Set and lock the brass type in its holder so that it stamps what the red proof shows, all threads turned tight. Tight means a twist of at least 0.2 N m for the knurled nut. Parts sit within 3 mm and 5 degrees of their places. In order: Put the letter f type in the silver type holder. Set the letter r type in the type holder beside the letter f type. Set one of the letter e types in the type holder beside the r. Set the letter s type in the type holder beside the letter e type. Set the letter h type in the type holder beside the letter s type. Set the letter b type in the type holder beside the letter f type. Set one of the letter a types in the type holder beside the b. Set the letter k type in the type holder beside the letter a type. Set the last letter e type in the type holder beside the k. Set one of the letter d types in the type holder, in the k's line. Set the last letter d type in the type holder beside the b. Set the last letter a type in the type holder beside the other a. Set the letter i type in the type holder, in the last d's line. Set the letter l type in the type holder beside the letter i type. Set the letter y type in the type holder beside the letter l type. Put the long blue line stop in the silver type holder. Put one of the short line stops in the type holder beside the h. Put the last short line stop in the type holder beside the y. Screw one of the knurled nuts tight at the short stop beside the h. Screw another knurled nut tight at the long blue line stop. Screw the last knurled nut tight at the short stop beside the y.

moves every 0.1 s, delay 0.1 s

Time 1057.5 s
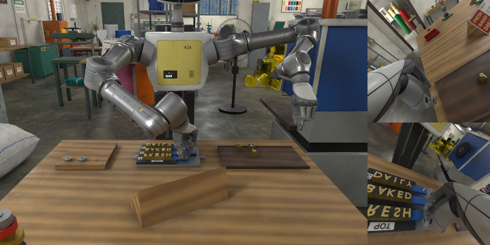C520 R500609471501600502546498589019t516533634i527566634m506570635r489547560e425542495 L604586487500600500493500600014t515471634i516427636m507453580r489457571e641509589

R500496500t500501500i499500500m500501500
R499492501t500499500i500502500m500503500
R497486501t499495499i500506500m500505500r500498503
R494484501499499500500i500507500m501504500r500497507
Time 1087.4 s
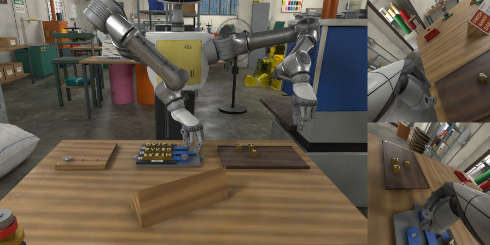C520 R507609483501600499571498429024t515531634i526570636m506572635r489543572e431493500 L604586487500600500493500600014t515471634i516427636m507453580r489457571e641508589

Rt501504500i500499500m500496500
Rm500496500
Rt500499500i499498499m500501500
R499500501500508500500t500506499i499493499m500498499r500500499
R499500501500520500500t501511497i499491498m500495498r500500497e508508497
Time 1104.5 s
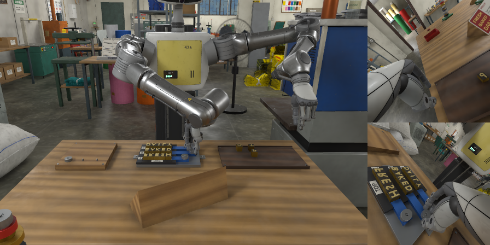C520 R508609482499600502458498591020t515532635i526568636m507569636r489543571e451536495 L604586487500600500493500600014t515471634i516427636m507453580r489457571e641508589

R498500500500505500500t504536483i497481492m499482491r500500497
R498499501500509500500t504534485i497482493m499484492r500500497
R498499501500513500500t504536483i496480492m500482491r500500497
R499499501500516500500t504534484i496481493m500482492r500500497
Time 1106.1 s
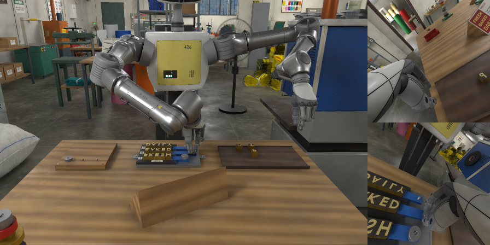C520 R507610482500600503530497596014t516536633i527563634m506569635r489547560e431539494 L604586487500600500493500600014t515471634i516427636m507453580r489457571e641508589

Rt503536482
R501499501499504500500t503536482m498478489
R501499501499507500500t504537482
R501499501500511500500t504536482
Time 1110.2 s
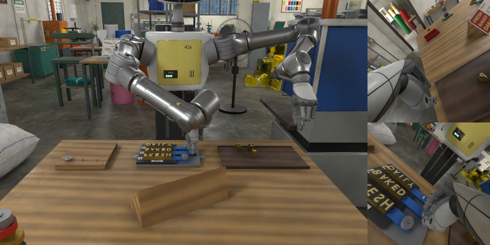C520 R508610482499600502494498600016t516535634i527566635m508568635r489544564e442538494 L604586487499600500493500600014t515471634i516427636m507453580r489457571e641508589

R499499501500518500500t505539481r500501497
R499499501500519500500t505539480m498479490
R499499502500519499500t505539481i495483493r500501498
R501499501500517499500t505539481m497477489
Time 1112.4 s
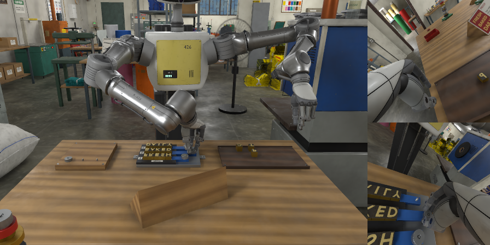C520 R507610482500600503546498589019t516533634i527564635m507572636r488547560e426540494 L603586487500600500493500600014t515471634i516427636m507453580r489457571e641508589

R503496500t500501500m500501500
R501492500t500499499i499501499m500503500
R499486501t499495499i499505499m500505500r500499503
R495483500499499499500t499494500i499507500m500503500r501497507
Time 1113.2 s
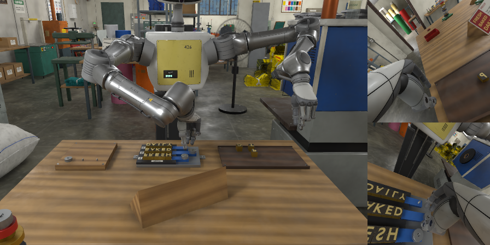C520 R498603481501600501527498596031t515527634i525574635m507574635r489543569e423535494 L604586487500600500493500600014t515471634i516427636m507453580r489457571e641508589

R433495491500459500500
R431495491501457501500e486483503
R431496492500457501500e483480503
R432498492500458502500e480476505
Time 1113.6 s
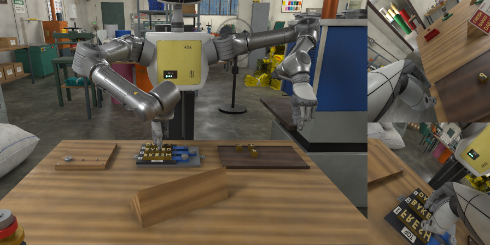C520 R470602476501600501467499594030t515527634i525573635m507574636r489544571e414528495 L604586487499600500493500600014t515471634i516427636m507453580r489457571e641509589

R432498491500458502500e481470506
R431500492500457502500e476471509
R431500492500457501500e468476513
R431502492500458501500e463480517
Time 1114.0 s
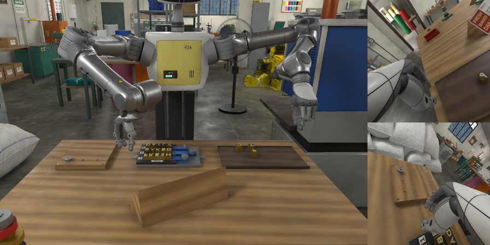C520 R441602472499600501418499558030t515527634i525573635m507574636r489544571e401516500 L604586487499600500493500600014t515471634i516427636m507453580r489457571e641508589

R431503491500458501500e460481521
R431504491500458502500e457482526
R433504492499458501500e454487531
R438505493499461501500e453491535
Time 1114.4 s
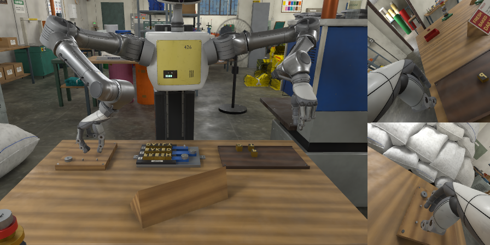C520 R413604468499600500400499501030t515527634i525573635m507574636r489544571e382508511 L604586487499600500493500600014t515471634i516427636m507453580r489457571e641508589

R452503495500471501500e464496529
R470502497500481501500
R486501499499491501500
R496500500499497501500
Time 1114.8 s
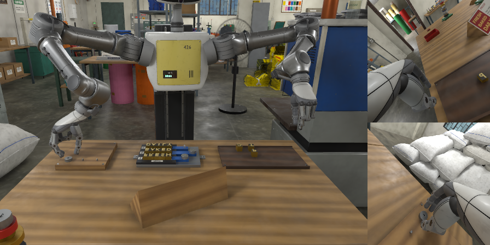C520 R399606466498600500405498470030t515527634i525573635m507574636r489544571e371507521 L603586487500600500493500600014t515471634i516427636m507453580r489457571e641508589

hold
hold
hold
hold
R500504501
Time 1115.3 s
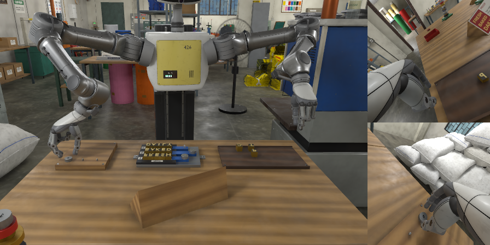C520 R399605466498600499405498470030t515527634i525573635m507574636r489544571e371507521 L603586487500600500493500600014t515471634i516427636m507453580r489457571e641508589

R500508502500500499500
R500510502
R500509501
R500506501
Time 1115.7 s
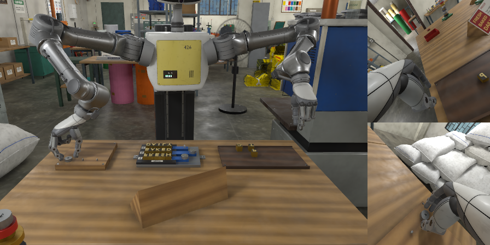C520 R399610466499600500405498470030t515527634i525573635m507574636r489544571e371509520 L603586487500600500493500600014t515471634i516427636m507453580r489457571e641508589

R500503501
hold
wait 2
Rt501503500i500497500m500496500
Rt501505500i500496500m500494500
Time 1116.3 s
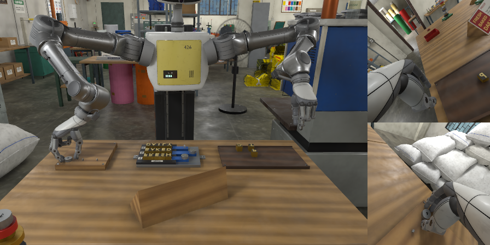C520 R399610466499600499405499470028t515528634i525573635m507573636r489544571e371509520 L604586487500600500493500600014t515471634i516427636m507453580r489457571e641508589

Ri500496500m500494500
R498500500t501506500i500495500m500494500
Rt501506500i501500500m500499499
Rt501503500i500501500
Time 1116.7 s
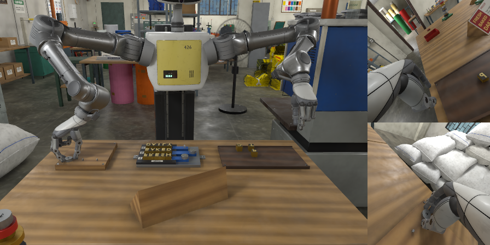C520 R399610466499600500405499470021t515531635i526569636m507567636r489544571e371509520 L603586487500600500493500600014t515471634i516427636m507453580r489457571e641508589

Rt501508498i499497499m500495498
Rt501513496i499493498m499491497r500500497
Rt502518494i499490497m499489496
Rt501518494i499492498r500500497
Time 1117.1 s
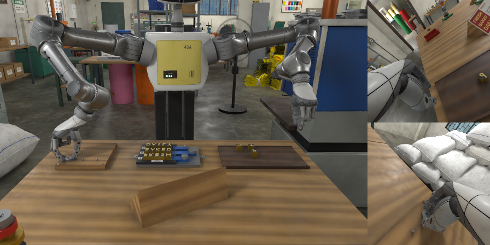C520 R399610466499600500405499470018t516533634i526568635m507566635r489544569e371509520 L604586487500600500493500600014t515471634i516427636m507453580r489457571e641508589

Rt501518494m500491497r500500497
R500499501t501517495r500500497
R500498501t501517495i499492498r500500497
R500495501t501517495r500501497
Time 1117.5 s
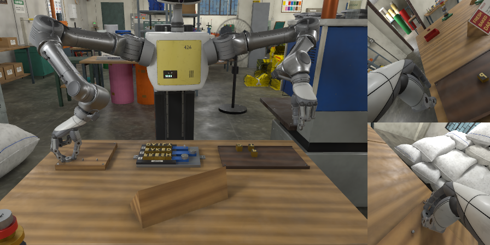C520 R399610466499600500405499470018t516534634i526568635m507567636r489544565e371509520 L603586487500600500493500600014t515471634i516427636m507453580r489457571e641508589

R500489501t501517495r500501497
R500483501t501517495r500501497
R502480501t501517495r500501498
R504480502500499500500t501517495
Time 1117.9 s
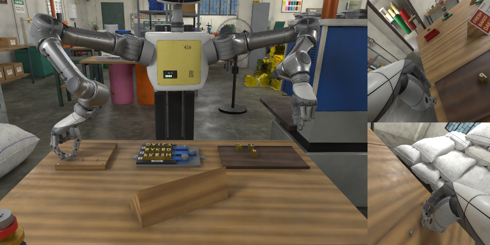C520 R399605466499600499405498470018t516534634i526568635m507567636r489545561e370506521 L603586487500600500493500600014t515471634i516427636m507453580r489457571e641508589

R511486504500494500500t501517495r500502499
R522494507500486500500t501517495
R542498512500473500500t501517495
R561499516500461500500t501517495e515492489
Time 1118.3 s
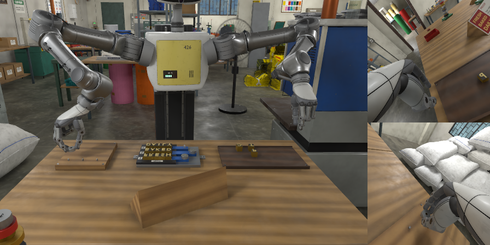C520 R409601469499600499414498450018t516534634i526568635m507567636r489547560e371504521 L603586487500600500493500600014t515471634i516427636m507453580r489457571e641508589

R570499519500456500500t501517495
R572499520500455500500t501517495
R572500520500455499500t501517495
R571501520501456499500t501517495e524497483
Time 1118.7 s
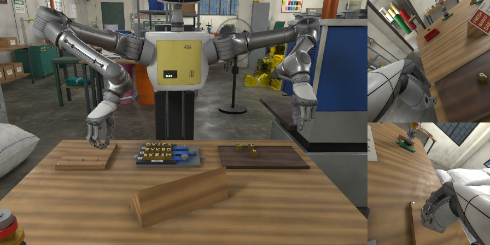C520 R439601477499600498462498408017t516534634i526568635m507567636r489547560e379501515 L604586487500600500493500600014t515471634i516427636m507453580r489457571e641508589

R571502519501456499500t501517495e527497482
R571503519500455499500t501517495e528499482
R572503519500455498500t501517495e531500482
R571504519501455498500t501517495e536500482
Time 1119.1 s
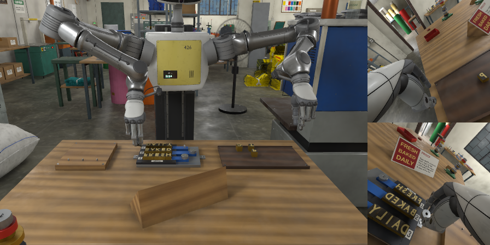C520 R466602484499600499518499402017t516534634i526568635m507567636r489547560e393500507 L604586487500600500493500600014t515471634i516427636m507453580r489457571e641508589

R570505518501456499500t501517495e541499482
R565505517500460498500t500517495e544497484
R549504513500470498500t500517495e536497489
R529502508500481498500t500517495
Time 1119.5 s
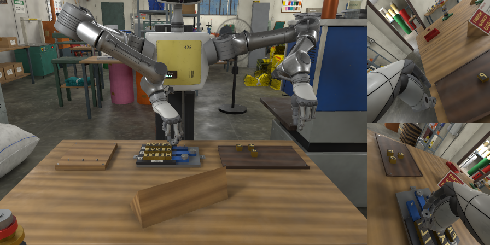C520 R494604492500600499571500430017t516534634i526568635m507567636r489547560e410499501 L604586487500600500493500600014t515471634i516427636m507453580r489457571e641509589

R513500503500491498500t500517495
Rt500517495i498492497
Rt500517495
Rt500517495
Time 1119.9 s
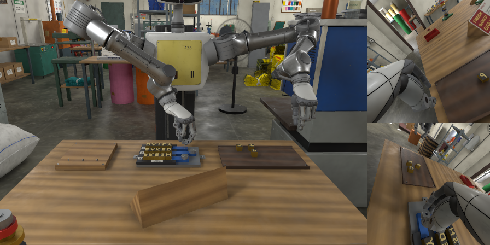C520 R500605493501600499579499439018t516533634i526568635m507566636r489547560e413499501 L604586487500600500493500600014t515471634i516427636m507453580r489457571e641509589

R499499500500500500500t500517495
Rt500517495
R499501501501500500500t500517495
R499503501502499499500t500517495
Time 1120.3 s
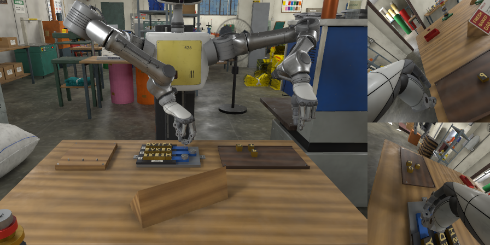C520 R500605493501600500579499439018t516533634i525568635m507566636r489547560e413498501 L604586487499600500493500600014t515471634i516427636m507453580r489457571e641509589

R499504501t500517495
R499504501501500499500t500517495
Rt500517495
R499501501t500517495
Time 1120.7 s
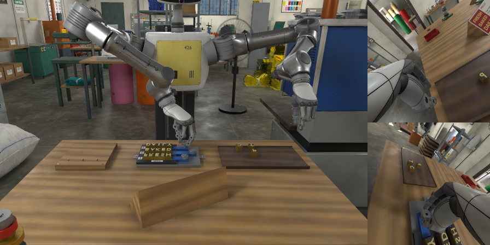C520 R500607493502600502580500439018t516533634i525568635m507566636r489547560e413500500 L604586487500600500493500600014t515471634i516427636m507453580r489457571e641509589

Rt500517495
R498500502t500517495i499492498
R499501502t500517495
R499502501t500517495
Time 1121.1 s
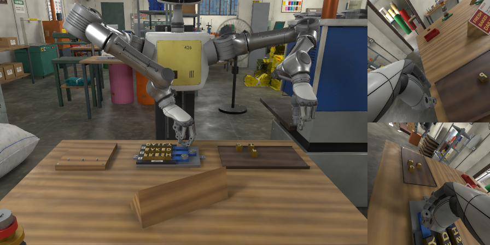C520 R500607493502600502579499439018t516533634i526568635m507566636r489547560e412501500 L604586487500600500493500600014t515471634i516427636m507453580r489457571e641509589

R499502500t500517494
R499502501t500517494
R499502501t500517494
Rt499517495
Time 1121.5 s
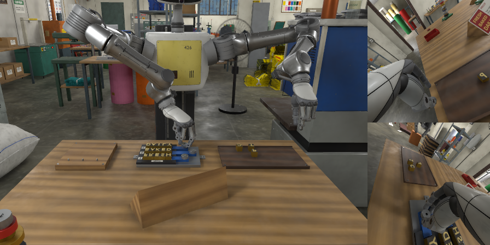C520 R500608493502600502579499439017t516533634i526568635m507566636r489547560e412502500 L604586487500600500493500600014t515471634i516427636m507453580r489457571e641509589

Rt500517495
Rt500517495
Rt499517495
R499499501500506500500t499517495
R499500501500518500500t499517495i499493498
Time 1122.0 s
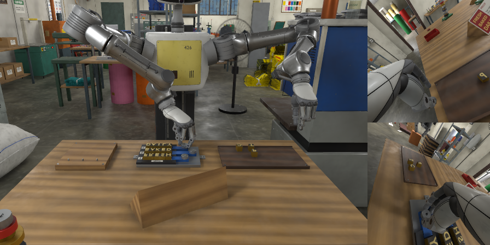C520 R500609493502600502575500434018t516533634i526567635m507566636r489547560e412503500 L604586487499600500493500600014t515471634i516427636m507453580r489457571e641509589

R499500502500533501500t499517495m499492497e510521492
R500500502500548501500t499517495
R500500501500557500500t499516495e543525488
R500500501499560500500t499516495m500492497
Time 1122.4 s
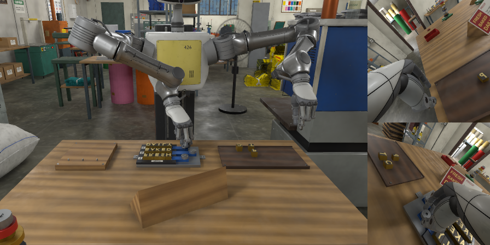C520 R500609493503600501514500401018t516533634i526567635m506565636r489547560e421512496 L604586487500600500493500600014t515471634i516427636m507453580r489457571e641508589

R500500501499560501500t499516495
R500500501500561501500t499517495m500493497
R500500501500560501500t499517495e545521499
R500500501500560501500t499517495e547501503
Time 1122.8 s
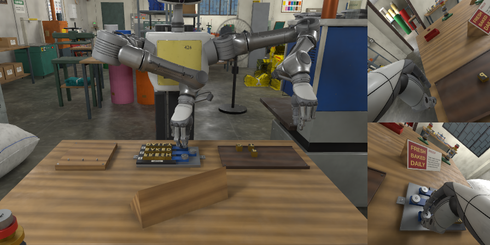C520 R500609493502600499433500426017t516532634i526566635m507565635r489547560e440522494 L604586487500600500493500600014t515471634i516427636m507453580r489457571e641509589

R500500501500560501500t499517495e543490505
R501499500500560501500t499517495e533493505
R500499499500561500500t499517495e520502503
R500500499500561500500t499517495e508509501
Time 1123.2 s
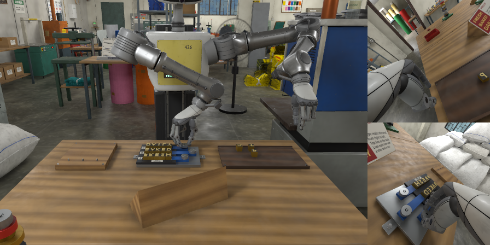C520 R500609493500600497400499494018t516532634i526567635m507566635r489547560e453519496 L604586487500600500493500600014t515471634i516427636m507453580r489457571e641508589

R500500499500560500500t499517495
R499499499500560499500t499517495
R499500499500560499500t499516495
R499500498500561499500t499516495
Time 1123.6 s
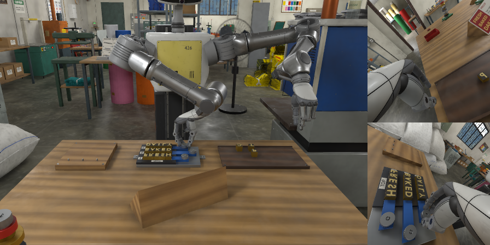C520 R500609493497600499440499580017t516533634i526567635m507566635r489547560e447527494 L604586487500600500493500600014t515471634i516427636m507453580r489457571e641509589

R498500499500561499500t499516495
R498500499500560499500t499516495
R498500499500560499500t499516495
R497500499500561499500t499516495
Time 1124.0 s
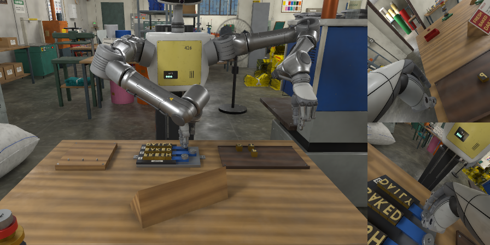C520 R500609493497600501523500597017t516533634i526567635m507566636r489547560e427533494 L604586487499600500493500600014t515471634i516427636m507453580r489457571e641509589

R497500499500561499500t498516495
R497500500500561499500t498516495
R497500500500561499500t498515495
R497500500499561499500t498515495
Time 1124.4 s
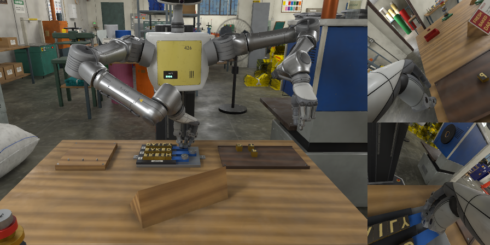C520 R500609493497600502584501554017t516533634i526567635m507566636r489547560e405531498 L604586487499600500493500600014t515471634i516427636m507453580r489457571e641509589

R498499501500548498500t498515495
R498499501500524498500t498515496
Rt498515496
R499499501t498515496
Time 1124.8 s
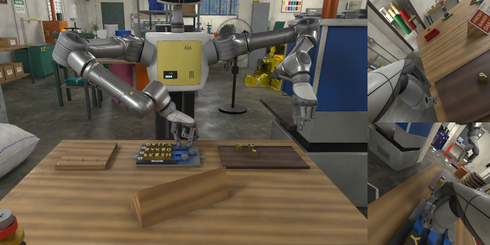C520 R500609493500600503599500514017t516533634i526567635m507566636r489547560e399522500 L604586487499600500493500600014t515471634i516427636m507453580r489457571e641509589

Rt498515495
Rt499508498i499496499m500496499
Rt500500499i500499500m500499500
R498499501499488499500t500499500i500501500m500501500
R497499502498465499500
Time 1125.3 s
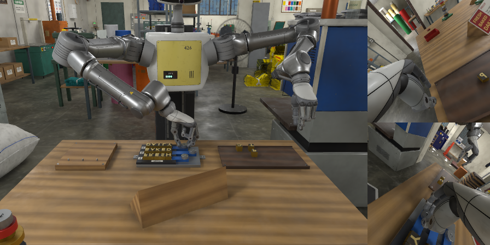C520 R500609493500600502598499520020t515532634i526569636m507568636r489547560e399524500 L604586487499600500493500600014t515471634i516427636m507453580r489457571e641509589

R497499502498449498500t500499500i500501499m500501499
R499499501500443499500m500500499
R500499500500442500500t499496500i500504500m500504499
R500499501500442500500i499505500m500505499r500498505
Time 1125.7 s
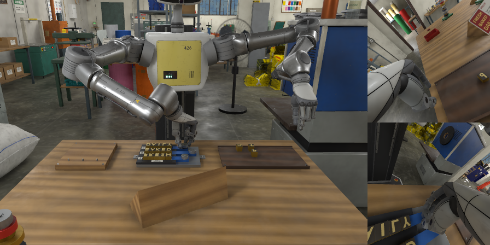C520 R500609493501600501554498584024t515530634i526571635m507571636r489547560e412535496 L604586487500600500493500600014t515471634i516427636m507453580r489457571e641509589

R500498501500443501500i499503500
R500498500499443501500m500501500r500499506
R500499500499442501500r500499506
R500500501499442501500
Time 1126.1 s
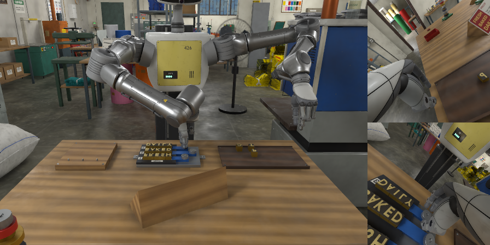C520 R500608493501600502474498596030t515528634i525574635m507574635r489545568e434534494 L604586487500600500493500600014t515471634i516427636m507453580r489457571e641509589

R500499501498442501500r500499503
R499499501498442501500r500499502e539478503
R500499501498442501500
R500499501498443501500e530466506
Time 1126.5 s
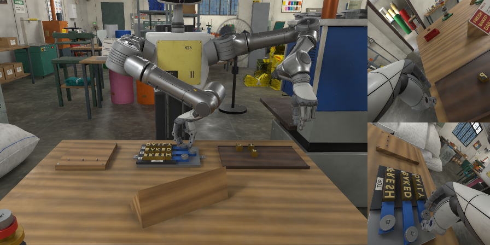C520 R500609493500600502410499544030t515528634i525574635m507574635r489543571e449526495 L604586487500600500493500600014t515471634i516427636m507453580r489457571e641508589

R499499500498443501500
R498498501499442501500e514467506
R498499501499442500500
R498498501499443500500
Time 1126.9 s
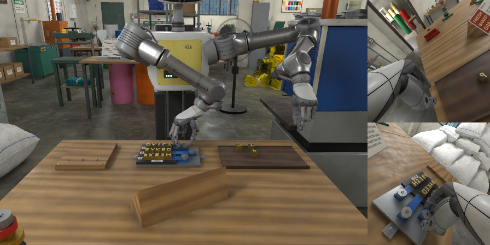C520 R500609493499600499412499452030t515528634i525574635m507574635r489543571e455512497 L604586487499600500493500600014t515471634i516427636m507453580r489457571e641508589

R499498502500443500500e488478502
R499499502500443500500
R498499501500443500500
R498498501500443499500
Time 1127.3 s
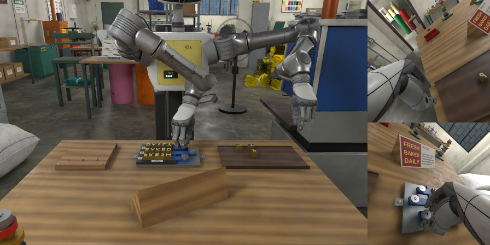C520 R500608493499600499478499403030t515528634i525574635m507574635r489543571e448502498 L604586487499600500493500600014t515471634i516427636m507453580r489457571e641508589

R498499501500443499500
R498499501500443499500
R497499501500443499500e460481507
R497499501500443499500
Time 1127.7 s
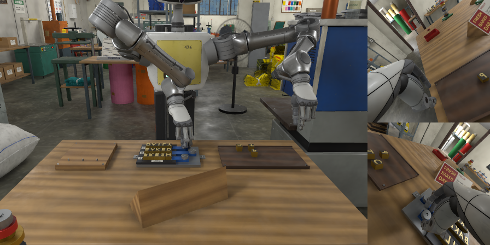C520 R500609493500600498550499413030t515528634i525574635m507574635r489543571e431494499 L604586487499600500493500600014t515471634i516427636m507453580r489457571e641508589

R497498501500456499500e477486507
R498498500501479499500
R498499499501495499500
R499499500
